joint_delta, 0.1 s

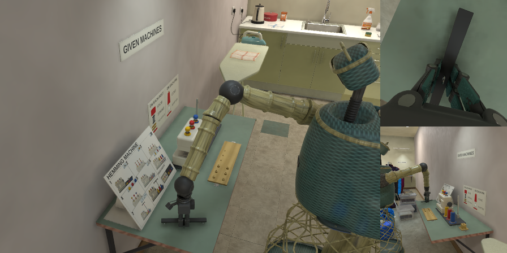R joints 110 -12 44 84 -56 -47 57, 681 251 760, 0 0 -100, 30 -95 0, 21. Torso joints 610. Base. Camera 407 1213 1933, 21 -82 -54, -96 -26 2

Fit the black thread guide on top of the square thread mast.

R501501501501501499500479 B500500500
